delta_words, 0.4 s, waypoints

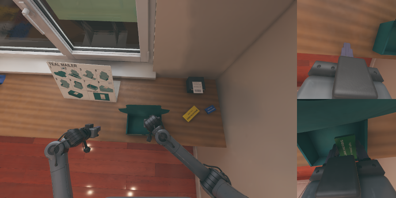R 21 820 147, 1 98 19, 100 -1 -1, 55. L -324 804 108, 14 93 33, 99 -13 -7, 0. Base. Head 0 69. Camera 1645, 0 93 36, 100 0 0

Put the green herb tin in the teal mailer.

R left 29 down 60 tipnear 10 close 10 L right 0 tipaway 0 open 1 B500500500 E501500
